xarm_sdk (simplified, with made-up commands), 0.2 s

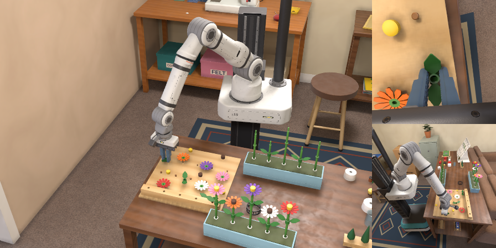R 488 -309 25, -1 1 -100, -26 -96 -1, 14. Base. Camera 1943 80 1279, -80 -16 -58, -18 98 -3
arm.set_servo_cartesian([488.0, -309.0, 24.7, -179.6, 0.5, -15.3])
arm.set_gripper_position(110)
base.move(0.0, 0.0, 0.0)

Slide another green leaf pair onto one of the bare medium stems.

arm.set_servo_cartesian([488.1, -307.7, 35.7, -179.6, 0.5, -15.3])
arm.set_gripper_position(73)
